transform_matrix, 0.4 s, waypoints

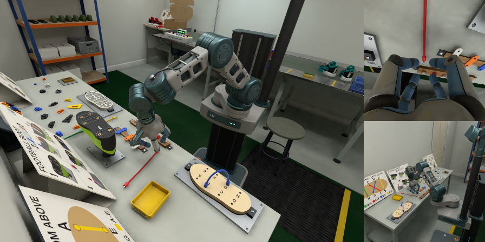R 519 -116 74, -32 -5 -94, -56 -79 24, 41, tips 0 -30 157, 30 0 158, 0 30 157, -30 0 158. Base. Camera 982 288 609, -70 -43 -57, -56 82 7
matrix: 0.763 -0.559 -0.324 0.519 -0.605 -0.795 -0.053 -0.116 -0.228 0.236 -0.945 0.074; gripper: 0.041; thumb: 0.000 -0.030 0.157; index: 0.030 0.000 0.158; middle: 0.000 0.030 0.157; ring: -0.030 0.000 0.158
base: 0.000 0.000 0.000

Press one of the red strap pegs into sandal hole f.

matrix: 0.763 -0.559 -0.324 0.519 -0.605 -0.794 -0.054 -0.116 -0.227 0.237 -0.944 0.041; gripper: 0.017; thumb: 0.000 -0.016 0.157; index: 0.017 0.000 0.158; middle: 0.000 0.017 0.157; ring: -0.016 0.000 0.158
